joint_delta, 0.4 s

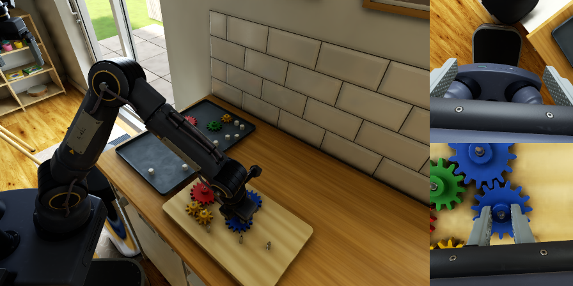R joints 64 19 -45 94 40 52 -84, 36 -671 959, 17 -16 -97, -68 -74 0, 24. L joints -49 28 -3 59 -13 108 44, 377 -16 1287, 0 0 -100, 0 -100 0, 110. Torso joints 543. Base. Camera -381 -611 1627, 74 1 -67, -1 -100 -2

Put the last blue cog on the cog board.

R502503501498502501499512 L500501500499500500500500 B500500500
